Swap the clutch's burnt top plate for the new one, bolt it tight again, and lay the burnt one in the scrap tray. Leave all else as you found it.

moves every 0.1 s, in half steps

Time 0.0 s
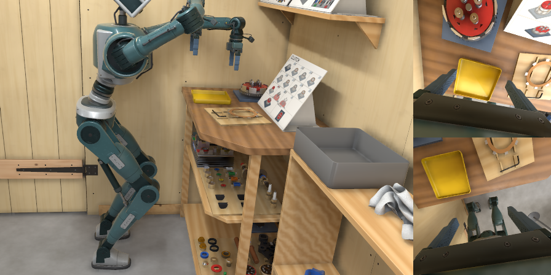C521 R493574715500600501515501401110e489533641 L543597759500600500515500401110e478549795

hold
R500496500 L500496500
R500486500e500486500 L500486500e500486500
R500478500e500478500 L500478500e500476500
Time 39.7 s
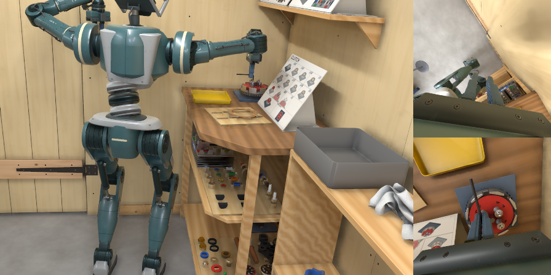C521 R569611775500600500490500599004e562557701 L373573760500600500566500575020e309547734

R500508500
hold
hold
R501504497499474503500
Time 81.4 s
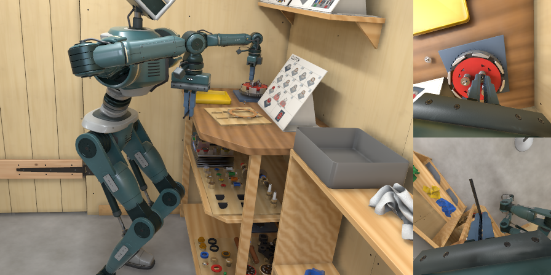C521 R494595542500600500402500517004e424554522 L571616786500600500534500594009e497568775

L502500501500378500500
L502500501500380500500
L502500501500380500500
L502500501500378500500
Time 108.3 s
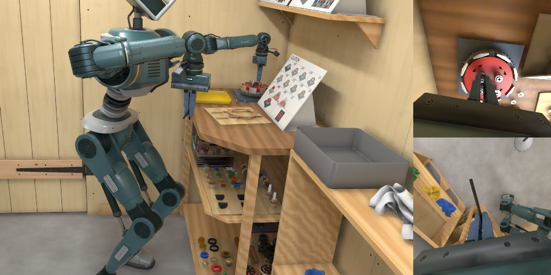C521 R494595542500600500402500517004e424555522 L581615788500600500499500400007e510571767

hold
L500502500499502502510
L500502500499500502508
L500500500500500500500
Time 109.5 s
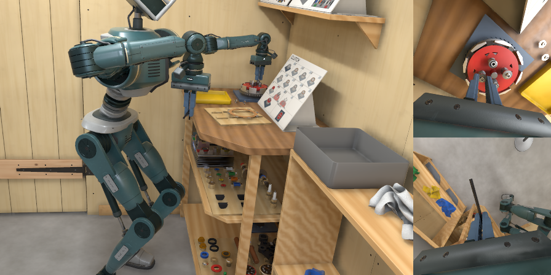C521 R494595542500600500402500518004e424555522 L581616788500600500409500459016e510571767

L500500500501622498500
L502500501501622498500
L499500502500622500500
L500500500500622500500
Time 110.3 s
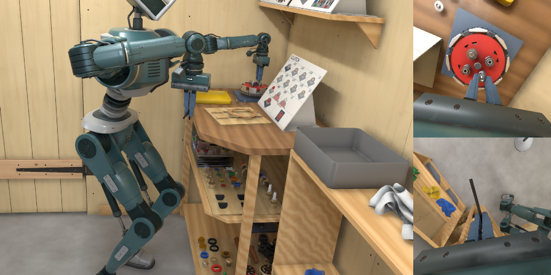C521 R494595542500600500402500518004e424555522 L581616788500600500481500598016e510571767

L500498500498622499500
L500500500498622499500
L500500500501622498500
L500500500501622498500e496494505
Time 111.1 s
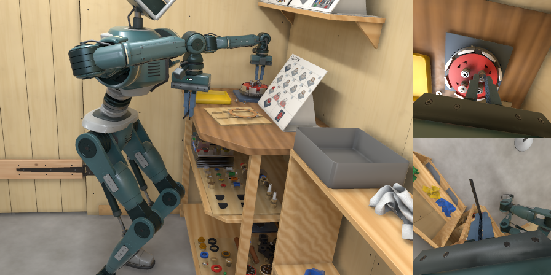C521 R494595542500600500402500518004e425555522 L581616788500600500600500497016e509570767

L500500500500622500500
L500500500500622500500
L500500500500622500500
L500500500500614500500
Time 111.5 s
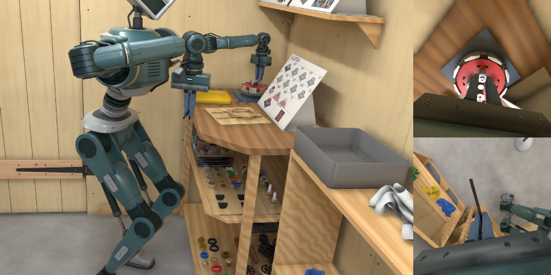C521 R494595542500600500402500518004e425555522 L581616788500600500561500421016e509570767

L500500500500572500500
L500500500500528500500
hold
hold
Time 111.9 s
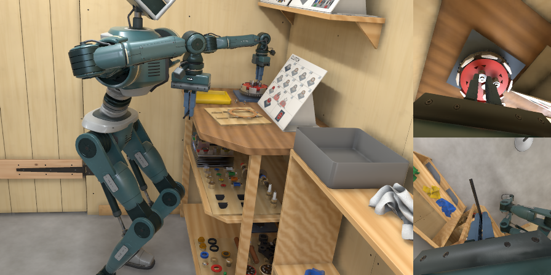C521 R494595542500600500402500518004e425555522 L581616788500600500542500409016e509570767

L500500500500498500484
hold
hold
hold
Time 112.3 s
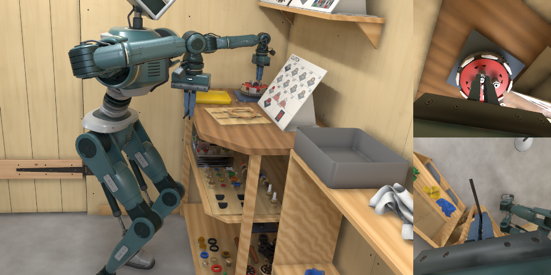C521 R494595542500600500402500518004e425555522 L581616788500600500542500409009e509570767

L500500500500492500500
L500500500500454500500
L500500500500412500500
L500500500500392500500
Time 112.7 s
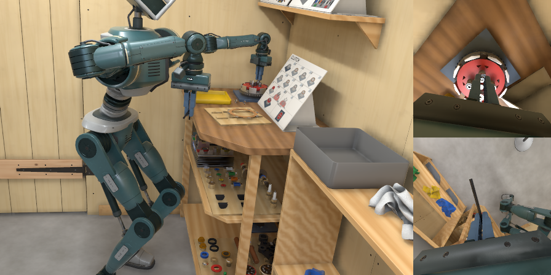C521 R494595542500600500402500518004e425555522 L581616788500600500576500435009e509570767

L500500500500388500500
Re500500500 L500500500500386500500e501494498
L500500500500386500500
L500500500500388500500
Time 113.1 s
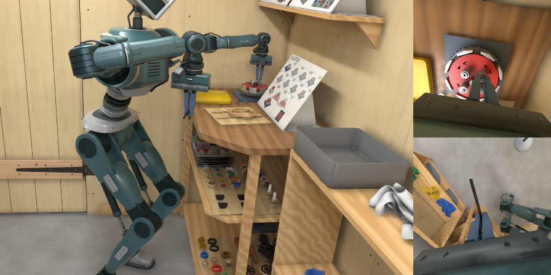C521 R494595542500600500402500518004e425555522 L581616788500600500599500513009e509570767

L500500500500388500500
L500500500500386500500
L500500500500386500500
L500500500500386500500
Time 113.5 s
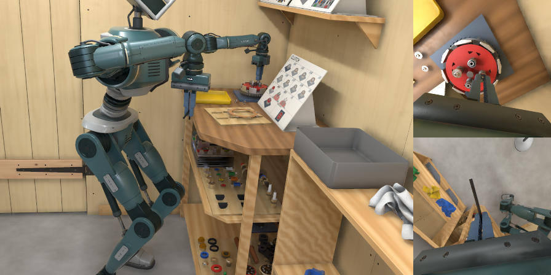C521 R494595542500600500402500518004e425555522 L581615788500600500557500582009e510570767

L500500500500388500500
L500500500500388500500
L500500500500386500500
L502500501500386500500
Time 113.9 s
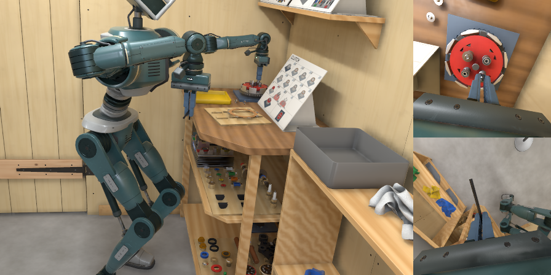C521 R494595542500600500402500518004e425555522 L581615788500600500478500597009e510571767

L502500501500386500500
L502500501500386500500
L500500500500388500500
L500500500500388500500
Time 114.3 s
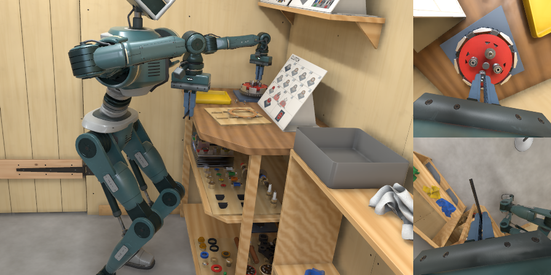C521 R494595542500600500402500518004e425555522 L581615788500600500413500549009e510571767

L500500500500386500500
L502500501500386500500
L502500501500386500500
Re502500501 L500500500500386500500e500494500
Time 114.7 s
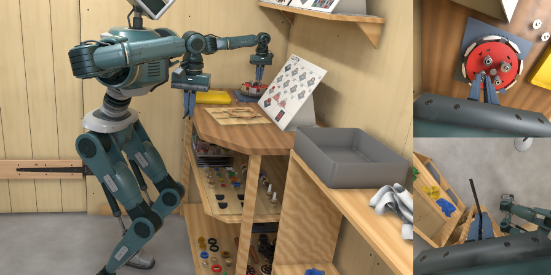C521 R494595542500600500402500518004e425555522 L581615788500600500405500468009e510571767

L500500500500388500500
L500500500500388500500
L500500500499386502500
L500500500499386502500
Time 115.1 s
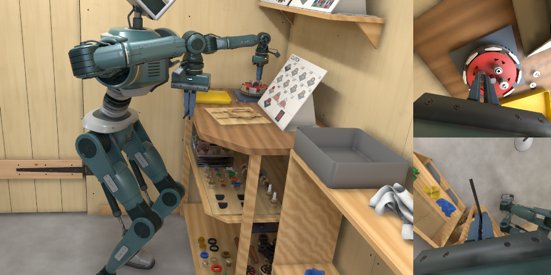C521 R494595542500600500402500518004e425555522 L581615788500600500460500408009e510571767

L500500500500394500500
L500500500500434500500
L500500500500476500500
hold
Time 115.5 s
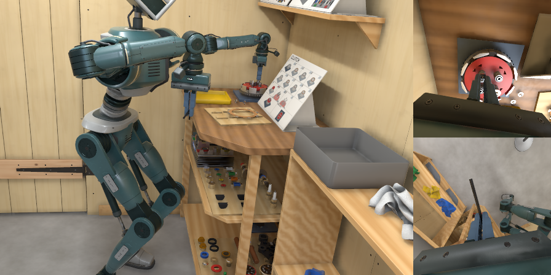C521 R494595542500600500402500518004e425555522 L581615788500600500499500400009e510571767

hold
L500500500500500500510
L500500500500500500507
hold
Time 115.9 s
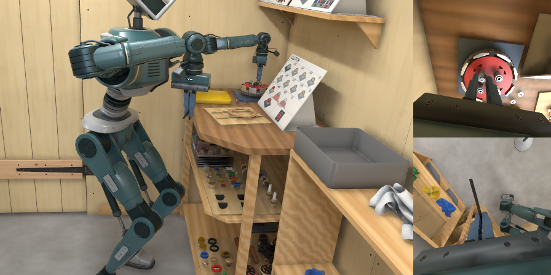C521 R494595542500600500402500518004e425555522 L581615788500600500499500400016e510571767

hold
L500500500500508500500
L500500500500550500500
L500500500500594500500
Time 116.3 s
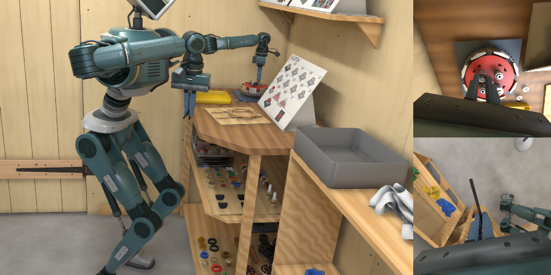C521 R494595542500600500402500518004e425555522 L581615788500600500474500403016e510571767

L500500500500616500500
L500500500500622500500
L500500500500622500500
L500500500500622500500
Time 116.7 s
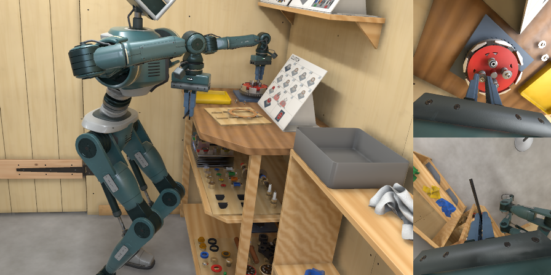C521 R494595542500600500402500518004e425555522 L581615788500600500409500459016e510571767

L500500500500622500500
L500500500500622500500
L500500500498622499500
L502500501498622499500
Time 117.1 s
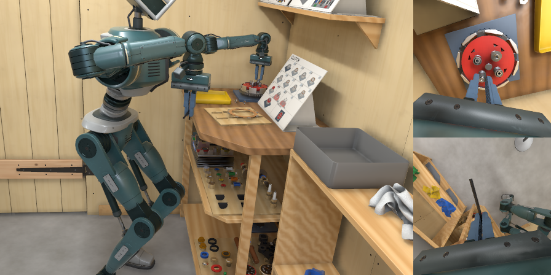C521 R494595542500600500402500518004e425555522 L581615788500600500411500546016e510571767

L500500500501622498500
L500500500501622498500
L499500502500620500500
L500500500500620500500
